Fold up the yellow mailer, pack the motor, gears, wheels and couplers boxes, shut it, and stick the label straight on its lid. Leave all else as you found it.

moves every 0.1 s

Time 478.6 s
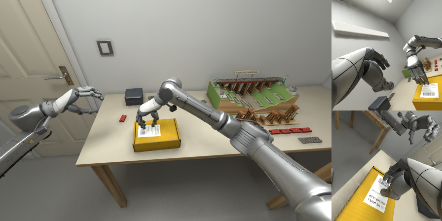C541 R480624366497600500401497489026t515528634i525571635m507571635r489572631e575596321 L427593367573557539456582462049t513482634i525417635m507417635r489416631e361601258

R541471502499504502500t499496500i500506500m500507500r500506500
R544476503500506503500t499492500i500510500m500510500r500510500e532498492
R546480503500507504500t498490500i500510500m500510500r500510500
R547481502500508504500t499493500i500507500m500507500
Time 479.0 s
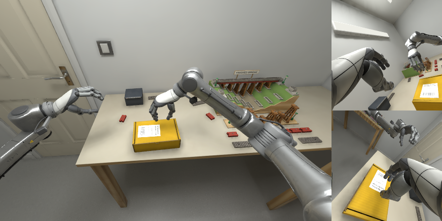C541 R496614367493600501400493496039t514523634i525578635m507579635r489579631e590595318 L427594367573557539456582462049t513482634i525417635m507417635r489416631e360601258

R547481501500508504500
R546482502500508504500
R545482502499508504500
R545482502499508504500
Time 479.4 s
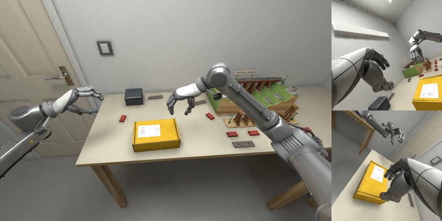C541 R515606368487599503401487508049t513518634i525583635m507584635r489584631e605594310 L426593367573557539456582462049t513482634i525417635m507417635r489416631e360601258

R545482502500508504500
R545482502500508504500
R543483501500507504500
R526490500500504502500
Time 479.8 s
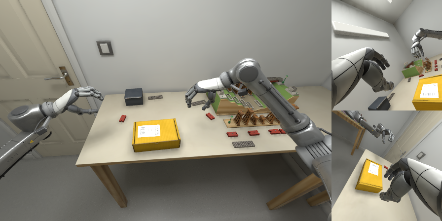C541 R537597370480598505405479522049t513518634i525583635m507584635r489584631e618592302 L426594367573557539456582462049t513482634i525417635m507417635r489416631e360601258

R508496500
R500499500
hold
hold
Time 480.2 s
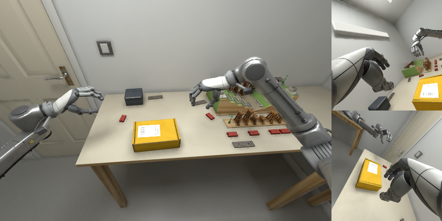C541 R539597370480598505405479523049t513518634i525583635m507584635r489584631e619591301 L426594367573557539456582462049t513482634i525417635m507417635r489416631e360601258

hold
hold
hold
hold
